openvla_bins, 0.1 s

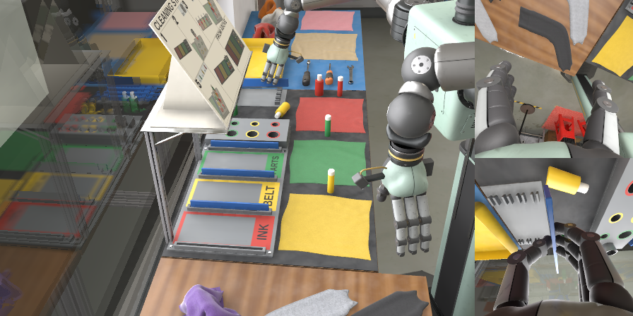R 122 -301 2061, -24 76 60, -16 58 -80, 0, tips 0 -10 145, 23 7 146, 0 8 147, -23 9 146. L 306 118 1042, 7 81 58, -17 -56 81, 126, tips 0 76 145, 23 -74 147, 0 -74 147, -23 -74 147. Base. Camera 1097, -7 -81 -58

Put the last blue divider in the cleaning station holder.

126 138 114 128 128 128 0 128 128 128 128 128 128 128 128 128 128 128 128 128 128 128 128 128 128 255 128 128 128 128 128 128 128 128 128 128 128 128 128 128 128
